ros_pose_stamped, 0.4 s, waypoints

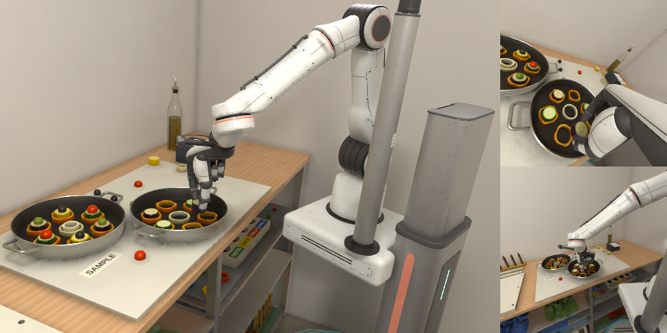R 295 407 109, 0 2 -100, 94 -33 -1, 19, tips 21 38 176, 21 94 178, 9 64 89, -14 62 79, -31 59 72. Base. Camera -501 1053 599, 65 -68 -35, -70 -71 8
pose: {position: {x: 0.2946, y: 0.4070, z: 0.1091}, orientation: {x: -0.817, y: -0.577, z: -0.005, w: 0.007}}
gripper: {position: 0.0192}
thumb: {thumb_x: 0.0213, thumb_y: 0.0382, thumb_z: 0.1764}
index: {index_x: 0.0214, index_y: 0.0939, index_z: 0.1780}
middle: {middle_x: 0.0092, middle_y: 0.0637, middle_z: 0.0894}
ring: {ring_x: -0.0140, ring_y: 0.0615, ring_z: 0.0794}
little: {little_x: -0.0313, little_y: 0.0591, little_z: 0.0722}
base: {forward: 0.0000, left: 0.0000, turn_left: 0.000}

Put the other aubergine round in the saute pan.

pose: {position: {x: 0.3226, y: 0.3515, z: 0.0831}, orientation: {x: -0.843, y: -0.538, z: -0.006, w: 0.001}}
gripper: {position: 0.0042}
thumb: {thumb_x: 0.0224, thumb_y: 0.0477, thumb_z: 0.1744}
index: {index_x: 0.0225, index_y: 0.0847, index_z: 0.1761}
middle: {middle_x: 0.0092, middle_y: 0.0629, middle_z: 0.0900}
ring: {ring_x: -0.0142, ring_y: 0.0618, ring_z: 0.0790}
little: {little_x: -0.0303, little_y: 0.0590, little_z: 0.0728}
base: {forward: -0.0002, left: 0.0000, turn_left: 0.000}
